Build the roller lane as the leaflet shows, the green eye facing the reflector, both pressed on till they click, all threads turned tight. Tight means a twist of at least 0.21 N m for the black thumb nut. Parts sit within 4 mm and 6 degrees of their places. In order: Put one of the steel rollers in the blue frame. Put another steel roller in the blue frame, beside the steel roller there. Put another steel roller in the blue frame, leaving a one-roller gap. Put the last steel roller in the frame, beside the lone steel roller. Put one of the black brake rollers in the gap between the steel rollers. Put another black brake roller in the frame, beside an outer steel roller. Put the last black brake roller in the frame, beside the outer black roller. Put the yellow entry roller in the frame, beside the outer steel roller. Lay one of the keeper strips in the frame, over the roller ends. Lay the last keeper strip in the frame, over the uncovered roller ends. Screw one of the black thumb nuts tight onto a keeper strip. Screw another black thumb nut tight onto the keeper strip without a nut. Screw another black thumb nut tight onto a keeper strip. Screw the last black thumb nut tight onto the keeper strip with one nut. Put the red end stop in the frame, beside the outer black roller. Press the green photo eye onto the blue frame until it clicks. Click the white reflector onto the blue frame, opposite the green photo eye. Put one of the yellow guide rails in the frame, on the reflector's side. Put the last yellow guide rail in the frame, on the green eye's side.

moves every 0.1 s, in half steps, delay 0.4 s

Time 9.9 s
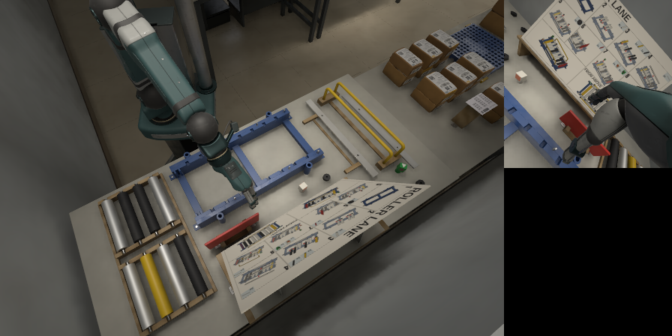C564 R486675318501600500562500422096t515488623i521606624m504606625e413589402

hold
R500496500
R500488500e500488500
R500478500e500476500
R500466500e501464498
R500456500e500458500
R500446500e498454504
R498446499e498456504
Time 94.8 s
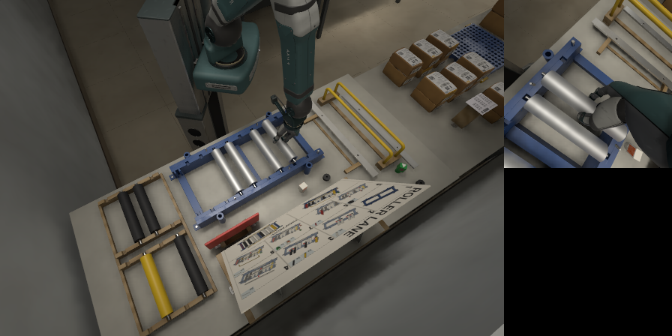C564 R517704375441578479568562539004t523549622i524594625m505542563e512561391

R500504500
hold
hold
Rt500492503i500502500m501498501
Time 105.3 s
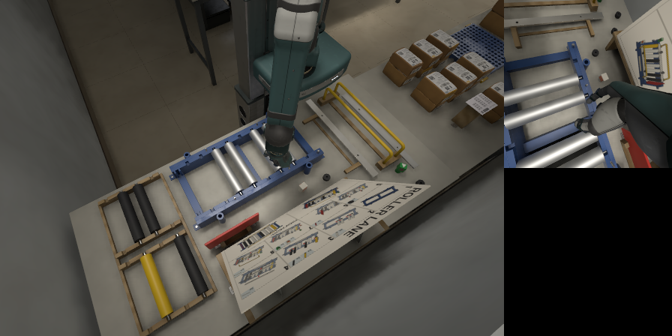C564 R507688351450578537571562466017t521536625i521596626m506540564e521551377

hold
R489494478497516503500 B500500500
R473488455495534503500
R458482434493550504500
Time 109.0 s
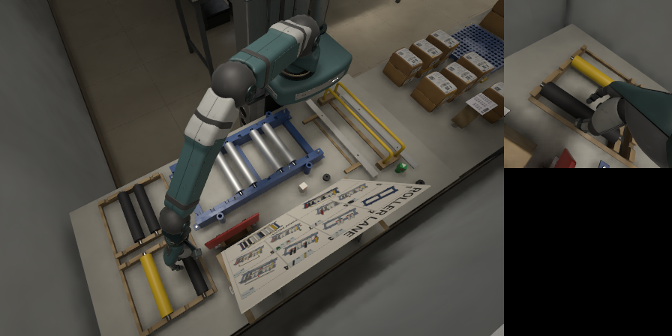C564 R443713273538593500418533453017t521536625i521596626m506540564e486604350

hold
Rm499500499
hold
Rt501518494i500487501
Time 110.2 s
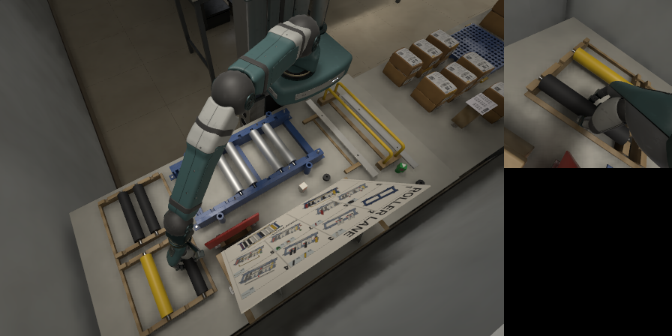C564 R444717273537593500418533452006t520543623i521588626m506539565e485607349

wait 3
R501486498
R501464498
R501432498m500497500
R502408500t504523488i499481500m500495501
R500388500m500495501
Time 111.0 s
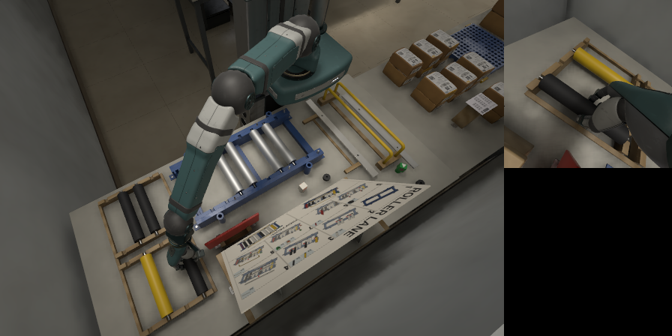C564 R444717273537593500419533452007t522543623i522589626m505542563e485607350

R500382500t501522488m500496501
R500380500t499521489i500479499m500499500
R500382500m500503499
R500382500
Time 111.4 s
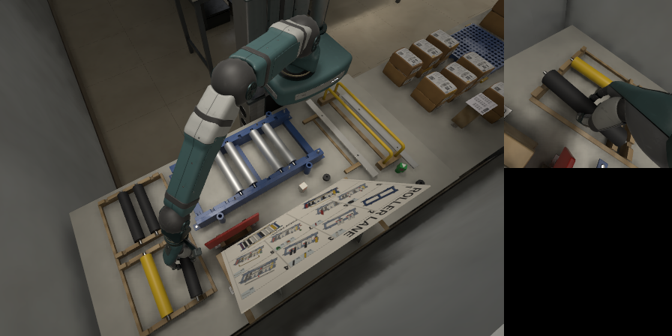C564 R444703273537593500418533452004t525546622i522591626m505539564e487595352

R502382501500498500500
R506386509502490501500t502520489m500502500
R512396518507480504500m500502500
R519422526511472504500
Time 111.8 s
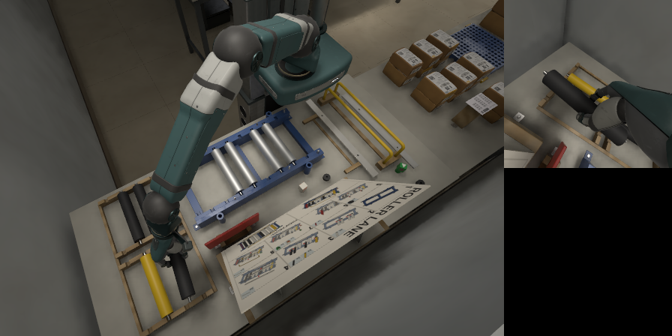C564 R444679273537593500418533453004t524546622i522592626m505538564e491581358

R521450530514466505500m500501501
R522474532514464505500
R522486534512462505500m500499502
R523494536512462505500
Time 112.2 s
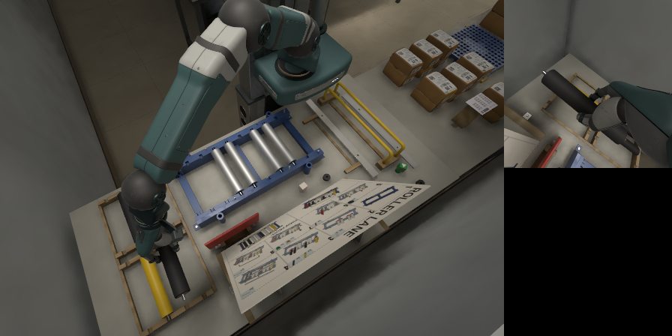C564 R445657276535593506422533446005t524547622i522592626m505541563e494572363

R522496534511462504500
R522500534513464503500
R524498533513462503500
R524498533511462502500
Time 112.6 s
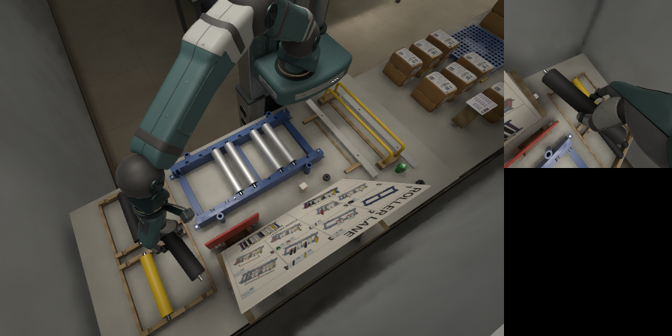C564 R450652284528593523438536431004t524547622i522592626m505541565e497567366

R524498533511462502500
R524498533511462502500
R524498533511462502500
R522498534509462502500
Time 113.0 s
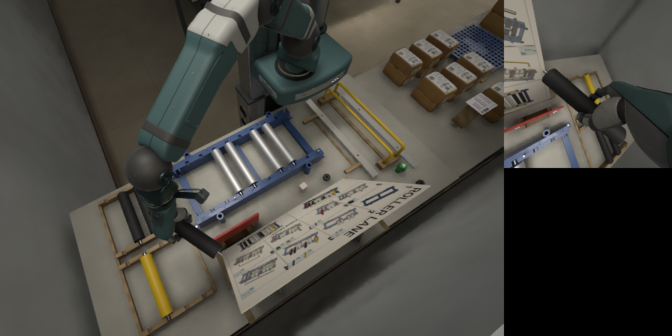C564 R454652291518591538457542420004t524547622i522592626m505540565e499564368

R523498536508462500500
R525498535510464500500
R525498535510464500500
R525498535508462500500
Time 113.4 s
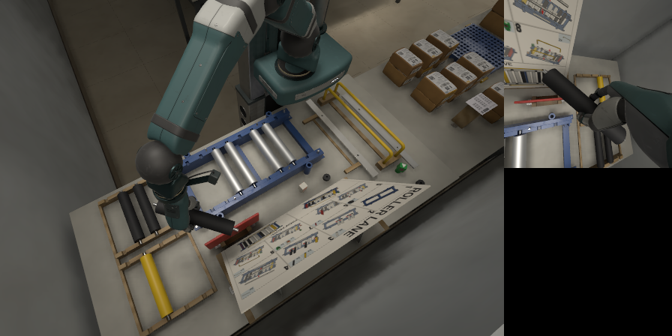C564 R458652299505588548480548414004t524547622i522592626m505540565e502560371

R523498536508462498500
R523498536510462498500
R525498535510462498500
R525498535508462498500
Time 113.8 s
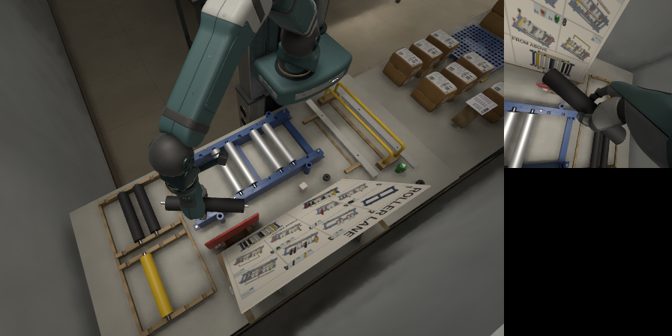C564 R462652307491585553503553415004t524547622i522593626m505540565e505557374

R525498537508462498500
R523498538507462496500
R521498538507462496500
R521498538507462496500
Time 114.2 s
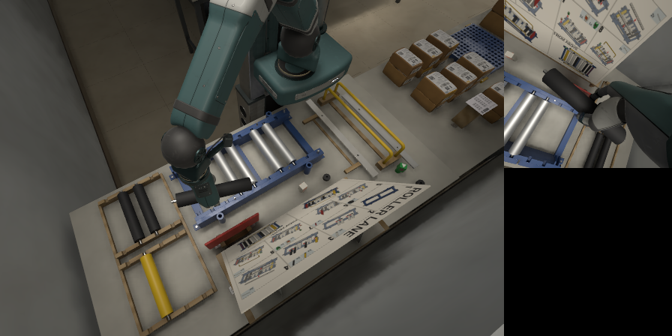C564 R467652314477581553527558423004t524547622i522593626m505540565e508554377

R523498538507462494500
R524498540507462494500
R523498538507462494500
R521498538507462494500
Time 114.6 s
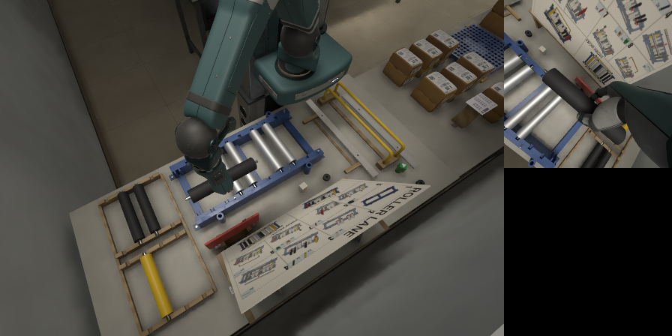C564 R471652322464580549548560436004t524547622i522593626m505540565e511550381

R522496540507462494500
R520496540506462492500
R520498540506462492500
R520498540506462492500
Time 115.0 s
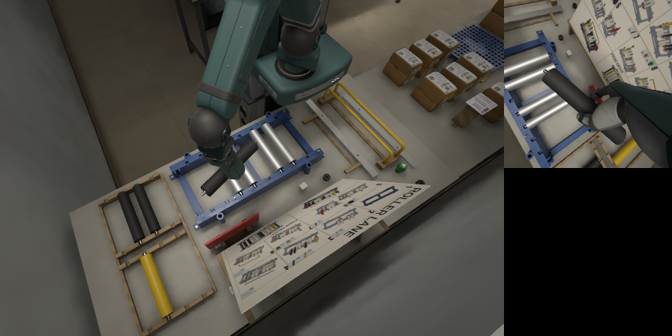C564 R475652329454579541566561455004t524547622i522593626m505540565e514548386

R522498540506462490500
R520496540506464490500
R520496540504464491500
R520498542504462491500
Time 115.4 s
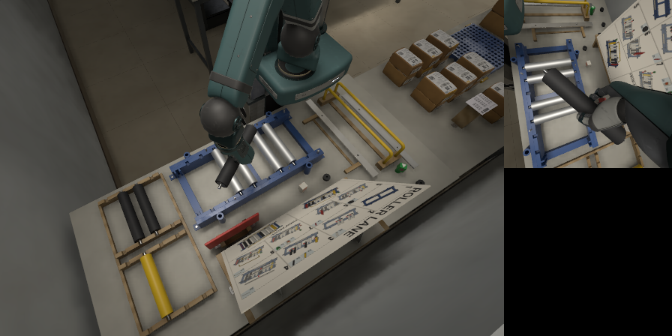C564 R479652337448580530578559478004t524547622i522593626m505540565e517545391

R520498542505462488500
R518498543505464488500
R518502543505464488500
R518510543503464487500
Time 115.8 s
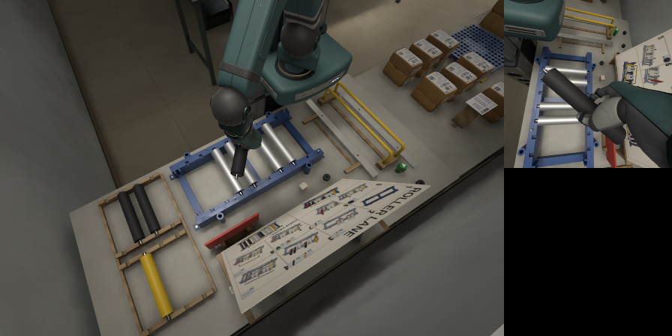C564 R484652345447583518584554502004t524547622i522593626m505540565e520543397

R520524542503464487500
R517554537503468487500
R513582530504474489500
R507602519503484493500
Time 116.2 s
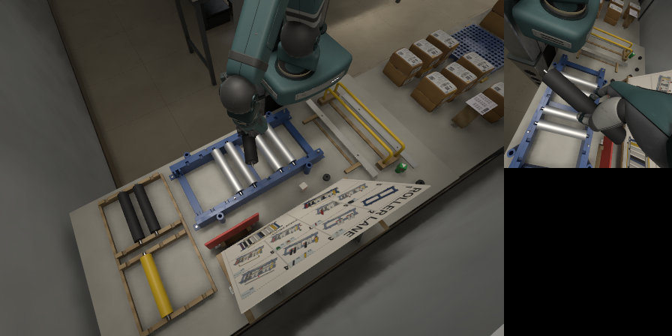C564 R488653354450586507584547527004t524547622i522593626m505540565e523541402

R502608508
R500612502m500500498
R499610502m500500497
R499598502m500500497
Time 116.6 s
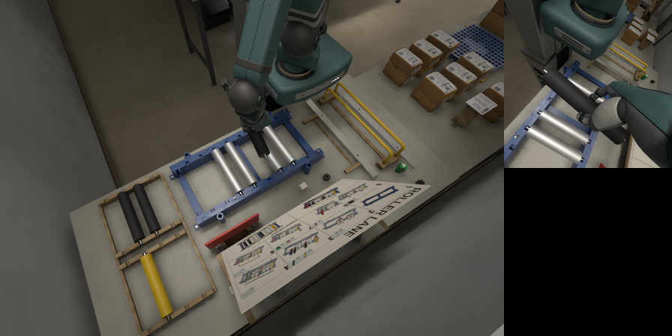C564 R492669361457590498580539546004t524547622i522593626m505540565e519543395

R499580502
R499554502t501519489
R499532502t500519489m500500501
R499512502
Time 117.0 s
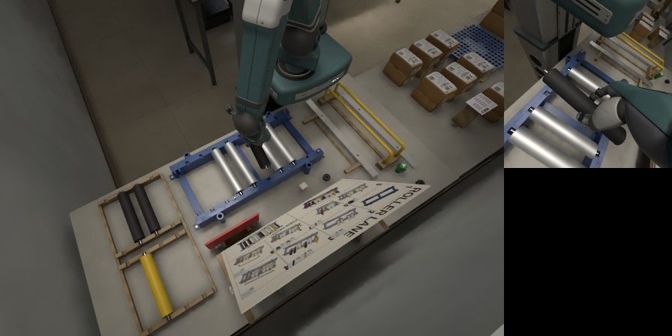C564 R492690361457590498580539546004t524547622i522592626m505540563e509554377

hold
hold
hold
R500508498501494498500
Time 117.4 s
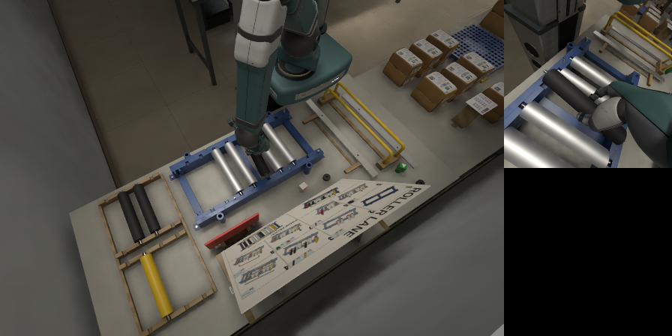C564 R492701361457590498580539546004t524547622i522592626m505540562e506559370

R499518494499488496500
R498526492499486496500
R499526494499488496500
R500524498500492498500
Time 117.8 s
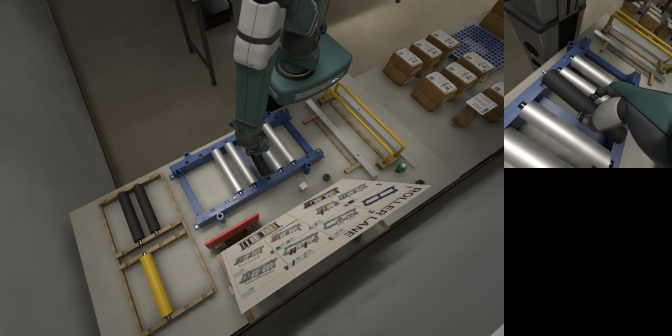C564 R492702361458591497579539547004t523547622i522592626m505540563e505560370

R500520500
R500512502
R500504500t502519489i500481500m500500502
Rm500501503
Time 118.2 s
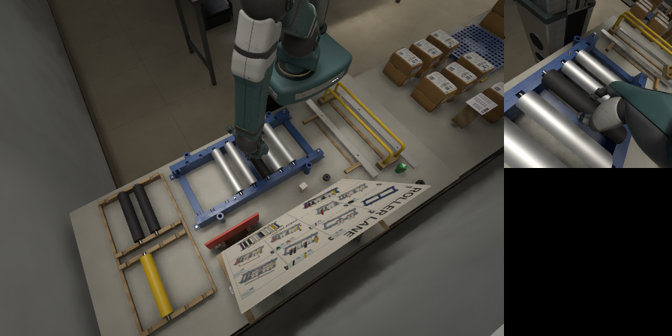C564 R491708359460591493576537553004t523547622i522592626m505540563e503564365

Rm500501504
Rt502518490m500502504
hold
Rt500492503i500502500
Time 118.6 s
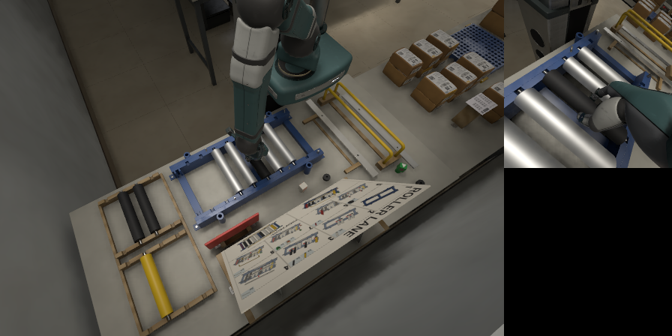C564 R491709360460591492576537553004t524548621i522593626m505540563e502566364

Rt499476505i500503500
Rt499469506
R505504497t499484503i500499501
Rt499488502i500497500m500501501
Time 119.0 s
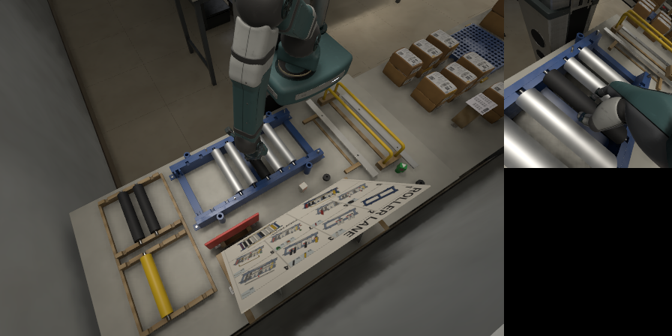C564 R491709360460591492576537553005t524548621i522595625m506540565e502565365

Rt498491502i500498500
Rt496493502
Rt494496501
Rt493498500
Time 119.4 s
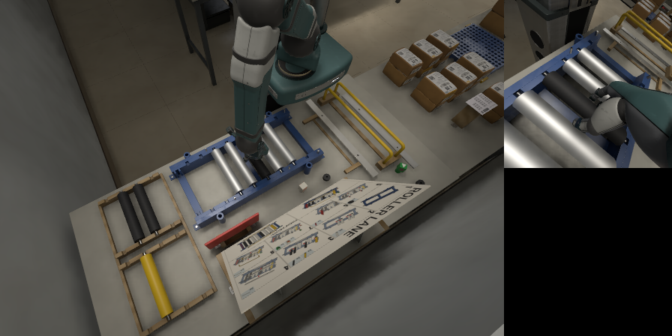C564 R492709360460592493576537553020t525534625i522596626m505542568e502566364

Rt493500499
Rt496501498i500499500
Rt501502498i500497500
Rt506502498
